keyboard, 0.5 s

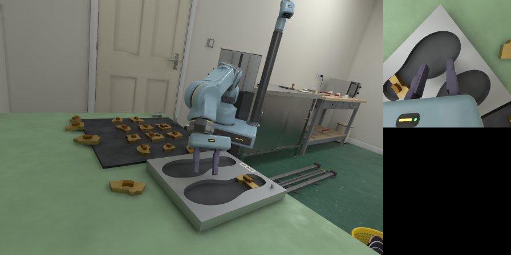R 63 262 489, 7 82 -57, -99 1 -11, 37. Camera 336, 5 31 95, 99 -17 0

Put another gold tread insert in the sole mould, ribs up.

> a116 f7 s14 k14 e17 j1
